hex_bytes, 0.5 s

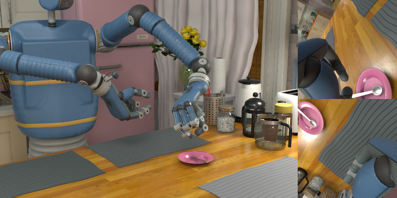R -16 415 1830, 75 2 66, 3 100 -6, 10, tips 26 49 198, 29 100 200, 11 70 120, -18 65 106. L 181 520 1656, 29 89 -36, 73 4 68, 6, tips 30 -52 176, 32 -98 178, 11 -70 119, -18 -64 107. Camera 627, 0 22 98, 100 1 0

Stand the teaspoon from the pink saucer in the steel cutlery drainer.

80C8047FD800800800EF98008008008008008008008008008008008008C2813BB18237D8834F66800800800800800800800800800800800800
